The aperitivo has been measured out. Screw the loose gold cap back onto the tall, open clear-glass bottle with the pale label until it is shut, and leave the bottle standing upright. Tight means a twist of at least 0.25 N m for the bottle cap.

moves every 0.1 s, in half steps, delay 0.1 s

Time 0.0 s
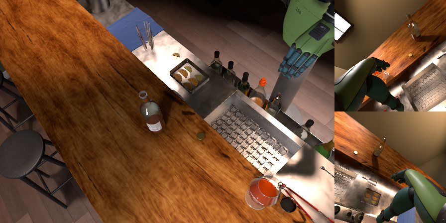C562 R541653463500600500417501445096t515488623i521606624m504606625r487607622l472604602e570656546 L579665371500600500584500554096t515512623i521394624m504394625r487393622l472396602e654677355

hold
R491508495498502499500 L488506498501498503500
R476522485492504499500 L468518495504496506500e502500501
R455540471486506497500 L441532492507494511500e496504499
R439554462482510496500 L420542491509492516500e481516493
R429562454478512496500 L407552488511490517500e470524489
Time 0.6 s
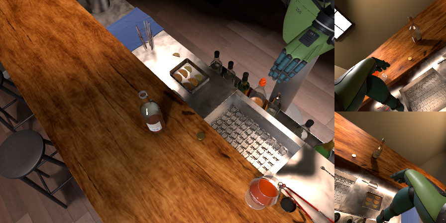C562 R534659459502600493415498448096t515488623i521606624m504606625r487607622l472604602e567658546 L570670370494600504582503557096t515512623i521394624m504394625r487393622l472396602e653677355

R426564451476514496500 L405554488512488519500
R430564452476514496500 L405552488512488521500
R430566452473514497500 L405554486514488522500
R427566453472514496500 L405554488514486522500
R429564454472514496500e470534496 L406552490514486522500
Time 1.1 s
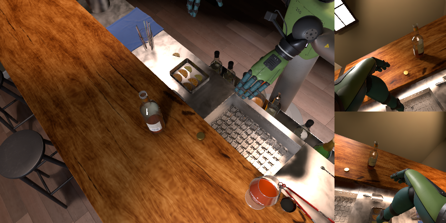C562 R515677445503596471409491461096t515488623i521606624m504606625r487607622l472604602e557668546 L544684367476596515574508567096t515512623i521394624m504394625r487393622l472396602e644685353

R432562453472516496500 L408552489515486524500
R432564453470516496500 L407554487514486526500
R432564453468518495500 L405554488516484527500
R435562456466518494500 L406552490518484527500
R443556457467518497500 L412550492517482529500
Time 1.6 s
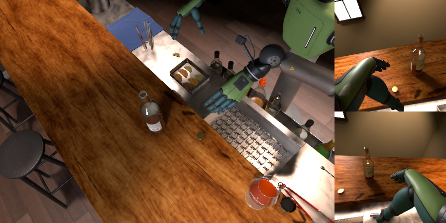C562 R496694431501584446403487478096t515488623i521606624m504606625r487607622l472604602e548678543 L517698365453585523562513578096t515512623i521394624m504394625r487393622l472396602e632694353

R447552458468518495500 L416550492517482529500e461534508
R453548460466518494500 L420546493519482530500e463532510
R456546463466518494500 L425542495519482530500
R461542465467518497500 L433540498519482530500
R464538468468518495500 L439536498519482530500
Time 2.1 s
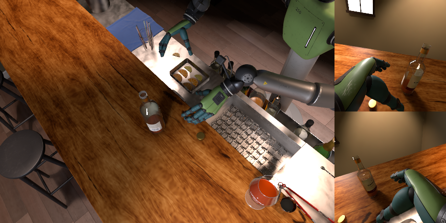C562 R483707420494564423401488498096t515488623i521606624m504606625r487607622l472604602e542687538 L494709364429565527545512589096t515512623i521394624m504394625r487393622l472396602e621704355

R469532472466518494500 L448530499519482530500
R475528474466518494500 L453526501517482529500
R481524476466518494500 L460522501517482529500
R485520478468518495500 L468520501519482530500e473536516
R490514481472516496500 L476514502516484527500
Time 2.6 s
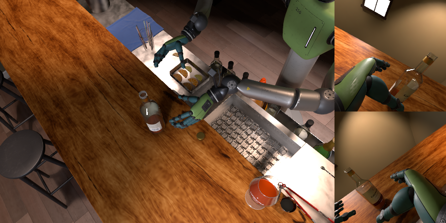C562 R475714412482539410402495517096t515488623i521606624m504606625r487607622l472604602e536698533 L480716363411539523527506596096t515512623i521394624m504394625r487393622l472396602e612715359

R496510488476514496500 L484510503514488520500
R498504495486508497500e496516492 L493504502509492512500
R499500497494502500500e499502496 L497502501502496505500
hold
L500500500
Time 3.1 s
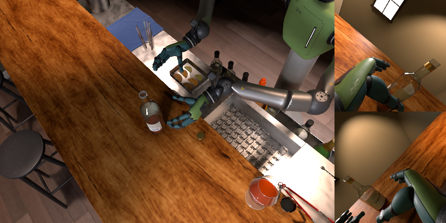C562 R474715410476526406403500525096t515488623i521606624m504606625r487607622l472604602e534706529 L477717363405526518519500598096t515512623i521394624m504394625r487393622l472396602e609721362

hold
L485502501
L459504503
L434512507
L421518508
L425518510
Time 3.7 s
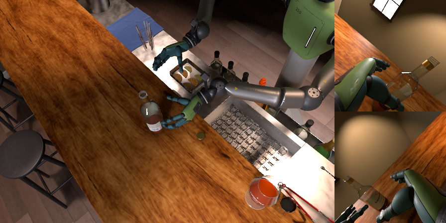C562 R474715410476526406403500525096t515488623i521606624m504606625r487607622l472604602e534706529 L469718364405526518519500598096t515512623i521394624m504394625r487393622l472396602e602722369

L437516512m500501500r500501500
L455512508t500499500i500503501r500505500l500503502
L471508505t500488503i500506502m500504500
L487504502t500498501i500502501m500503500r500502500l500501501
L496502501t500490502i500504501r500501500l500501501
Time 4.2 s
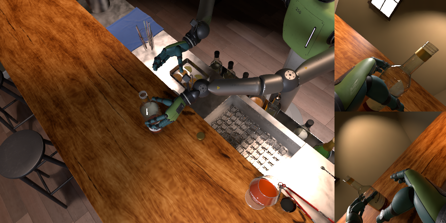C562 R474715410476526406403500525096t515488623i521606624m504606625r487607622l472604602e534706529 L454722366405526518519500598096t515509624i521397625m504395625r488397622l472398603e588722390

Lt500502499i500501500m500502500
Li500498499m500501500
Lt500498499i500494498m500506500r500506500l500504502
Lt500490500m500511500r500511500l500507503
Lt500487500m500512500r500512500l501507503
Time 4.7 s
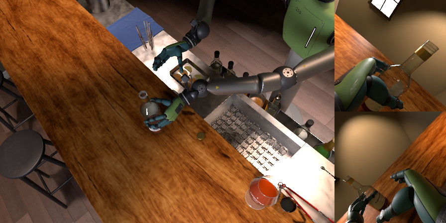C562 R474715410476526406403500525096t515488623i521606624m504606625r487607622l472604602e534706529 L454722366405526518519500598090t515506624i521401626m504399625r488399622l472400604e587722392

Lt500489500m500512500r500512500l501507503
L500500500t500494500i500502500m500501500r499500500l500502501
Lt501477499i500512502m500503500r500498500
Lt502460493i500520502m500507499
Lt503453490i500522502m500511499r501503500
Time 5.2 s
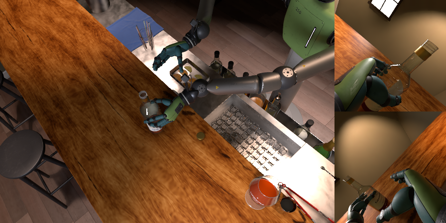C562 R474715410476526406403500525096t515488623i521606624m504606625r487607622l472604602e534706529 L453722366405526518519500598074t515495624i521402627m504410625r487409622l472408608e587722392

Lt503452488i500521501m500512498r500506500
Li500522500r500506500l500501500
L500496500r500506500l500501500
L504490501i500516500m500514499r500507500l500499500
L510482508t502457490i500513501
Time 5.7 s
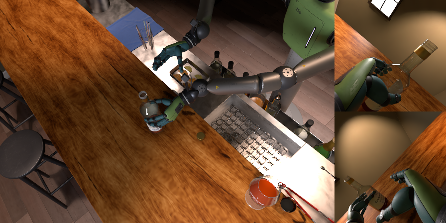C562 R474715410476526406403500525096t515488623i521606624m504606625r487607622l472604602e534706529 L453722367405526518519500598066t516492625i521410627m504410625r487410621l473412609e587722392

R502500501 L521478520t502464493i500509501m501512499r501506500e521486459
L531480532t502470495i501505500m501511499
L539488539t502474497i501504501m501510500r501505500
L540498537t502476497i501503500m500509499
L535508533t502478498i501502501
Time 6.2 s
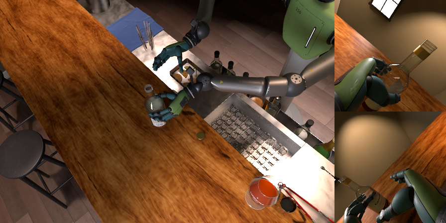C562 R474715410476526406403500525096t515488623i521606624m504606625r487607622l472604602e534706530 L460719372405526517518500598067t515492625i520408626m504409625r487409621l473410609e593720380

L522512522t503469495i501509501m500512499r500506500
L512512513t504460492i500514501m501514499r500507500
L504508506t501480499i500507501m501507500r500503500
Lt500501500i500499500m500499500r501500500l500499500
Li500498500r500499500
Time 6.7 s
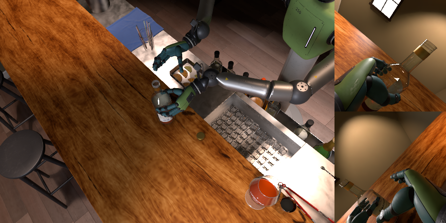C562 R474715410476526406403500525096t515488623i521606624m504606625r487607622l472604602e534706530 L465722378405526518518500598067t515492625i520408627m503409625r487409621l473410609e597723375

Lt500502500i500498500m500498500r500498500l500498499
Lt500502500i500498500m500498500r500497500l500498499
Lt500503500i500497500m500497500r500496500l500496499
Lt500512499i500493498m500492500r500492500l500493497
Lt500516498i500491497m500487500r500491500l499490495
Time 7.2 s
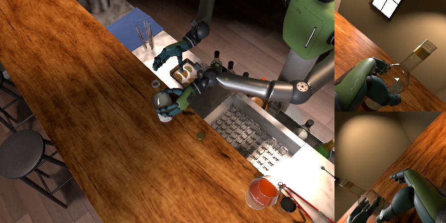C562 R474715410476526406403500525096t515488623i521606624m504606625r487607622l472604602e534706530 L465722378405526518518500598076t515495625i520403626m503406625r487405621l473407608e597723375

Lt500513499i501491497m501490500
Li501496499m501496500r500496500
hold
Li500501501
hold
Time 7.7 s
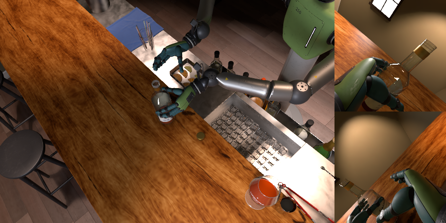C562 R474715410476526406403500525096t515488623i521606624m504606625r487607622l472604602e534706530 L465722378405526518519500598096t515511623i521394624m504395625r487396621l472400604e597723375

hold
hold
Lt500499500i500502501
L509498499t500501500i499500500m500498500r500498500l500496498e508492490
L523494495i500499500
L543488492i500499500
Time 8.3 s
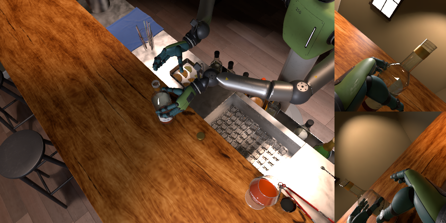C562 R474715410476526406403500525096t515488623i521606624m504606625r487607622l472604602e534706530 L466722378405526518519500598096t515510623i521395624m504395625r487395621l472399604e597722374

L562484488
L577478485e560492438
L589476482e569488435
L584478485e566488445
L568480488e555492458
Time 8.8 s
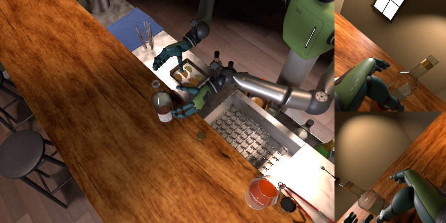C562 R474715410476526406403500525096t515488623i521606624m504606625r487607622l472604602e534706530 L483717374405526517518500598096t515512623i521394624m504394625r487393621l472396602e611721360

L549486492e542494472
L534490493
L518494496
L506498500
hold
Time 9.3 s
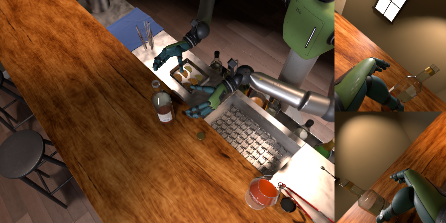C562 R474715410476526406403500525096t515488623i521606624m504606625r487607622l472604602e534706530 L496714372405526518518500598096t515512623i521394624m504394625r487393621l472396602e621719353

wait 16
Li501500500r500507501l500501500
Li502500500m501500500r501535498l501518506
Li502500500m502500500r502562473l505548500
Li502500500r502555452l507562475
Lr501530450l505545455
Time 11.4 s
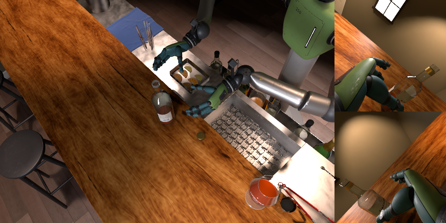C562 R474715410476526406403500525096t515488623i521606624m504606625r487607622l472604602e534706530 L496714372405526518519500598096t515512623i523394624m505394625r488444609l475430607e621719353

Lr501507473l502519461
hold
Lr501500498l500499493
Lr500500498
Lr500500498l500499497
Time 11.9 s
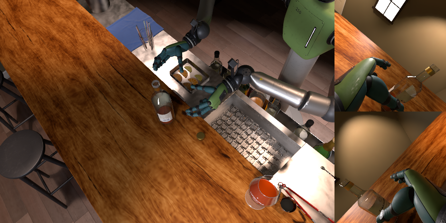C562 R474715410476526406403500525096t515488623i521606624m504606625r487607622l472604602e534706530 L496714372405526518519500598096t515512623i524394624m506394625r490460569l478462562e621719353

Lr500500498l501500498
Lr500500498
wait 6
R495508473
R488518445
R483526422
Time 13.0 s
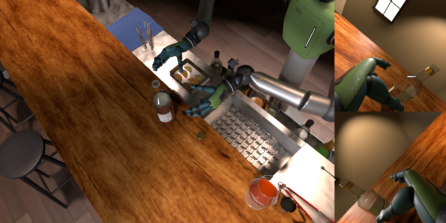C562 R473715408476526406403500525096t515488623i521606624m504606625r487607622l472604602e534706527 L496714372405526518519500598096t515512623i524394624m506394625r490460567l479461559e621719353

R479526416
R479524410
R478526412 L501500498
R480522423
R484516442t500502501i500498501m500497500r500497500l500498501
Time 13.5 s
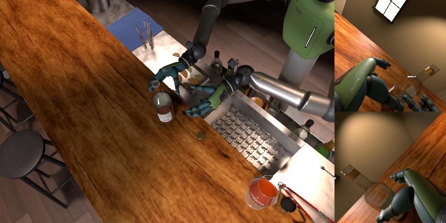C562 R468722385476526406403500525096t515488623i521606624m504606625r487607622l472604602e537712502 L496714372405526518518500598096t515512623i524394624m506394625r490460567l479461559e621719353

R490510463500502500500t500504501m500499500r500495500l500497502
R493506476t500519504i500491503m500495501
R497502490t500502501i500497501m500497500
R499502497t500513502i500493502m500496500
Rt500493498i500502499m500499499
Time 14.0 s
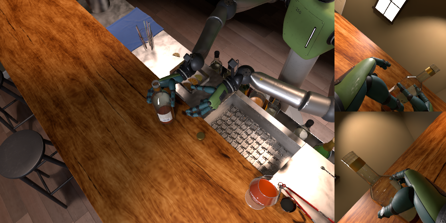C562 R466725376476526407403500525086t515499626i521599626m504602626r488602622l472601604e542715489 L496714372405526518519500598096t515512623i524394624m506394625r490460567l479461559e621719353

Rt500495499i500501499m500498500r500497500l500498501
Ri500504499m500493500r500492500l500494503
Rm500488500r500488500l501491504
Rm500488500r500488500l501492504
Rt500501500m500501500r499500500l500498501
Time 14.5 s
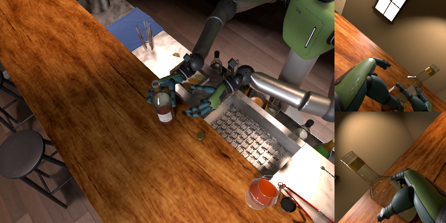C562 R466725376476526407403500525090t515492624i521601626m504594625r488594622l472596607e542715489 L496714372405526518519500598096t515512623i524394624m506394625r490460567l479461559e621719353

Rt500519503i500491502m500499500r500503500
Rt501538501i499480503m500494499r500503500
Rt502549496i499475503m500488499r501494500
Rt502541495i499479502
Rt502540493i500477500m500490499r500494500l500499500
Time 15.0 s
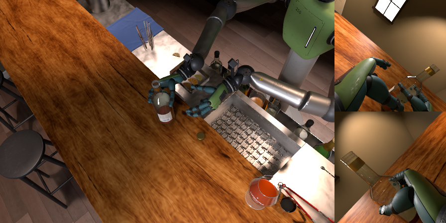C562 R465725376475526407403500525071t515506626i521595627m504588625r488592622l472594608e542715489 L496714372405526518519500598096t515512623i524394624m506394625r490460567l479461559e621719353

Rr500502500
Rt502540493i500480500m500490499
R500498500i500485500m500488499r500499500 Lt500493501i500506501m500503500
R497492501t502537494r500492500 L503500492500500494500t500488501i500512501m500509500
R499482504 L506500483497500484500t500485501i500515501m500512500
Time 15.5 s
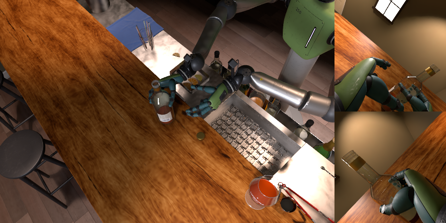C562 R466725375476526407403500525066t515509626i521590627m504590625r488591622l472593608e542715488 L496714372405526518519500598096t515511623i524396625m506394625r490460567l479461559e621719353

R506468513m501486499r500495500 L510500472494500475500t500488500i500512500m500512500
R517456523 L514502467493500466500t500488500i500512500m500512500
R532454543500496500500 L514504467494500464500t500494500i500505500m500512500
R545460558500494500500e475460591 L513508469492500461500t500495500i500505500m500505500
R556472564500494500500e477466596 L512512472492502463500m500505500
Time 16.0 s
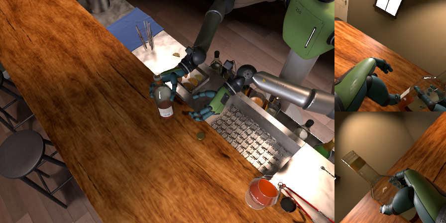C562 R469718380476526406403500525066t514509626i520590627m504590625r487590622l472593608e539710497 L499716364414549516519500598061t515491624i524416625m506413625r490460567l479461559e622713353

R565484563500494500500e483476591 L510512472492502463500t501491500i500504500r500500499
R569492556500494500500e488484583 L507518473494500464500t500499500i500501500m500502500
R570494554 L506522477492500463500t501492500i500504500m500504500
R576498550502494501500 L505524480492500463500t500503500i500499500m500501500
R579502547 L505528480492500463500t500503500
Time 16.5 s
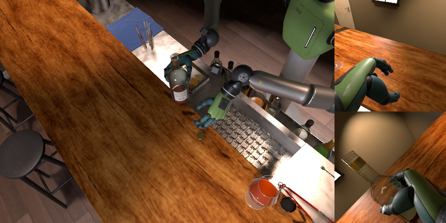C562 R486714396480526405402500521066t514509626i520590627m504590625r487590622l472593608e535704520 L502721357436576513521501598052t515486624i524419625m506418625r490460566l479461559e619707356

R581504541500494500500 L503532484492500463500
R583508535e502496543 L503536486492500463500m500499500e463486534
R585510530500494500500e501496532 L501538490492500463500
R582512525500494500500e502498524 L501540490492500463500
R574514518e500500513 L499544491492500463500
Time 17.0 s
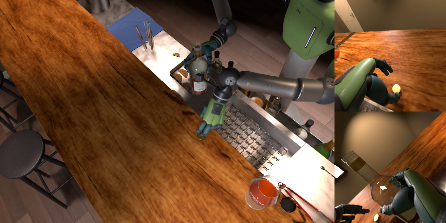C562 R508716407484526405401500517066t514509626i520590627m504590625r487590622l472593608e535704533 L504731353465594507522501598055t515488624i524418625m506418625r490460566l479461559e610704364

R562514511500496500500e499502504 L498546495494500464500
R547514504e499504497 L497542497494500470500
R534512499e498502493 L498536499493500476500
R522510497 L498524499495500483500
R514506496 L499516502498500489500
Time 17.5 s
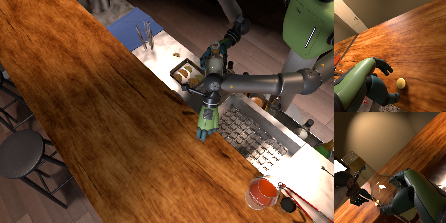C562 R523720410486526404401500514066t514509626i520590627m504590625r487590622l472593608e535704534 L504743351495600501522500597055t515488624i524418625m506418625r490460566l479461559e598707377

L499508502
R503500499
R502498501
hold
hold
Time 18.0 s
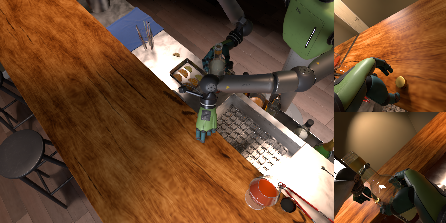C562 R525721409486526404401500514066t514509626i520590627m504590625r487590622l472593608e535705533 L504745351500600500522500597055t515488624i524418625m506418625r490460566l479461559e596708380

hold
Rt505537494m500486499 L492524497t500498500i500501500m500501500
L484548497t500493500i500503500m500503500r500499498l500499499
L485552499t500498500i500501500m500501500r500499500l500500501
L494538500t500495500i500503500m500503500r500500499l500500499
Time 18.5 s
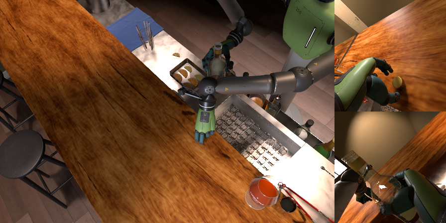C562 R525721409486526404401500514066t515509626i520590627m504590625r487590622l472593608e535705533 L502750351500600500522500597053t515487624i524419625m506419625r490460566l479461559e594711381

L500526500t500501500i500501500m500501500r500500501l500500501
L500516500t500501500
L500506500
hold
hold
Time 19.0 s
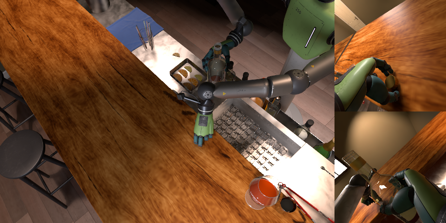C562 R525721409487526404401500514066t515509626i520590627m504590625r487590622l472593608e535705533 L502756351500600500522500598049t515485624i524421625m506421625r490460566l478461560e593714381

L501498498t500498500i500502500m500502500
L501496496t500496500r500500499l500500499
Rt503537494r500496500 Lt500498500i500502500r500501500l501500500
Lt500494500i500507500m500507500r500501500
Lt500489500i500512500m500512500r500500501
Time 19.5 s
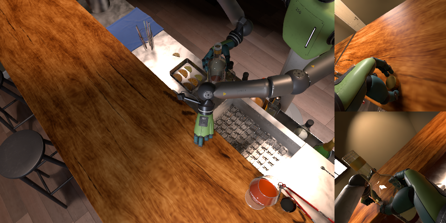C562 R525721409487526404401500514066t515509626i520590627m504590625r487590622l472593608e535705533 L502756350500600500522500597045t515483624i524423626m506422625r490460566l478461559e594714381

Lt500495500i500506500m500506500
Lt500495499i500503499m500502499r500499499l500500499
Lt500493498i499502499m500502499r500500497l500500497
hold
Li500503500m500504499r500500497
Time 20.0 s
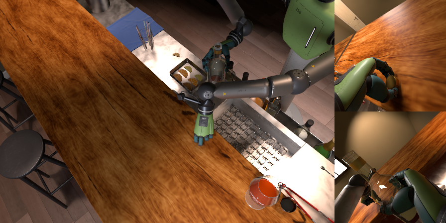C562 R525721409487526404401500514066t515509626i520590627m504590625r487590622l472593608e535705533 L502756350500600500522500598031t515476624i524430625m506430625r490460565l479461558e594714381

Li500504499r500500497l501500498
L500498500r500500497l501500498
L500490500r500500497l500500498
L500482500t501494499r500500497l500500498
L501468503
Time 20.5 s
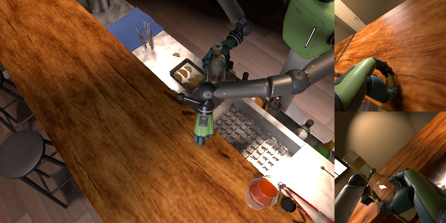C562 R525721409487526404401500514066t515509626i520590627m504590625r487590622l472593608e535705533 L502755350500600500522500598029t515476624i524431625m506430625r490460561l479461555e593714381

L501454504
Rt502537494i501485501 L504434508i499502500m500503499r500499499l500499499
L505420510
L507406515498504499500
L508396524499506497500r499499499l500499499
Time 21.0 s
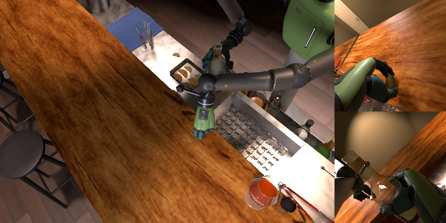C562 R525721409487526404401500514066t514509626i521591627m504590625r487591621l472593608e535705533 L502741352499600500522500597030t515476624i523431625m506430625r490460558l479460553e593707385

L512396527501506498500
L511398534500508500500
L515402537500508500500e508444532
L517402542500506500500
L518402546500506500500
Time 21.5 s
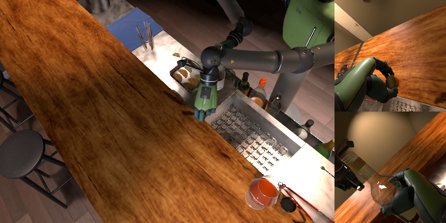C562 R525721409487526404401500514066t513509626i521591627m504590625r487591621l472593608e535705533 L505714360500600500529500596030t515476624i523431625m506430625r490459557l478459552e593693393

L520408552500508500500
L523412557500508500500
L525412562500508500500
Rt504537494r500494500 L524418570500508500500
L527426575500510500500
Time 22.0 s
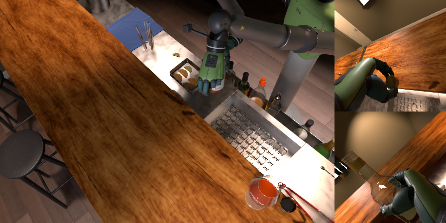C562 R525721409487526404401500514066t513509626i521591627m504590625r487591621l472593608e535705533 L511689374500600500536500593030t515476624i523431625m506430625r490459557l478459552e595681407

L530436578500510500500
L534446584500512500500
L533464592501514498500
L536482591503514499500e531472471
L531504581502516501500
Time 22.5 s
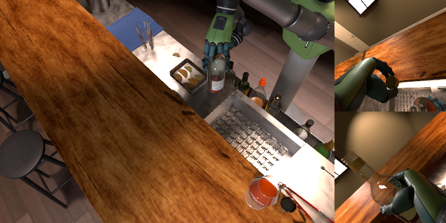C562 R525721409487526404401500514066t514509626i521591627m504590625r487590621l472593608e535705533 L519673396500600499546501589030t515476624i523431625m506430625r490459557l478459552e601672408

L524520559502514501500t499494499i500503499r500499500
L513528534503510499500e515498469
L505526517501506498500e512496479
L502514505
L500506500
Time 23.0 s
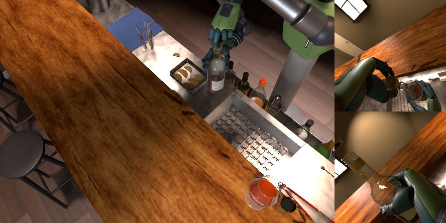C562 R525721409487526404401500514066t514509626i521591627m504590625r487590621l472593608e535705533 L525677410500600499555501584030t514476624i524431625m506430625r490458557l478459552e607669399

L500502500503500499500
Rt505537494r500495500
hold
L500502500t501492499i500503500m500504499
L499510504t502486497i500506499m500506498
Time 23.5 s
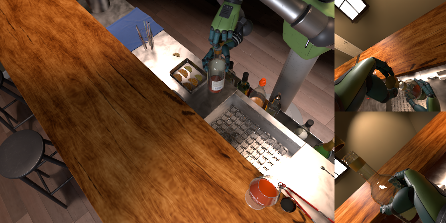C562 R525721409487526404401500514066t515509626i521591627m504590625r487590621l472593608e535705533 L525677411500600500555500583030t514476624i524431625m506430625r490458557l478459552e607670398

L497520508t502484496i499507499m500508498r500499499e503500492
L497524508t502483495i499508498m500509497l500500499e507496492
L499520504t502484496e508496490
L500516500i499508498
L500514500t501484496r500500499
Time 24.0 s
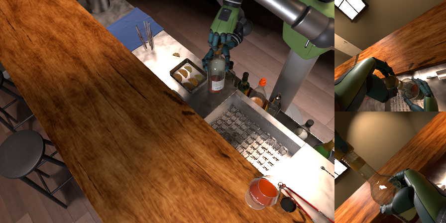C562 R525721409487526404401500514066t515509626i521591627m504590625r487590621l472593608e535705533 L524682412500600500555500583028t515474624i524432625m506430625r490457557l478459551e608669397

L500512500
L502508501500508500500
L502504501500540500500
L500502500500574500500
L501502498500590500500e528526425
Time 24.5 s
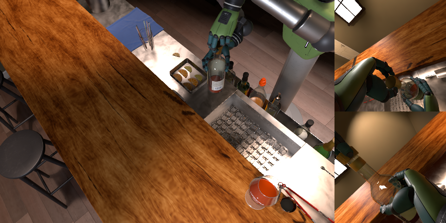C562 R525721409486526404401500514066t514509626i521591627m504590625r487590621l472593608e535705533 L524685412500600500565500576028t516474624i524432625m506431625r490457556l478459551e609671392

L502502501500594500500e524532432
Rt503537494i500485501r501496501 L501502503503594499500e511540445
L502502501503596499500e498544457
L500504500500594500500e488544473
Rr500493500 L500504500500594500500e479540488
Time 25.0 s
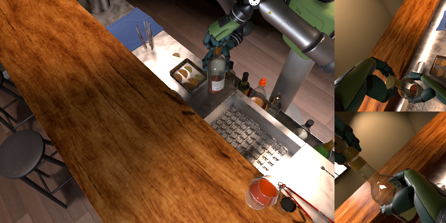C562 R525721409486526404401500514067t514509626i520591627m503590625r487590622l472593608e535705533 L525684412501600500600499501028t516474624i524432625m506431625r490457556l478459551e613680376

L502504501501594498500
L502504501501592498500
L500504500501588498500
L500502500501584498500
L501504503501560498500
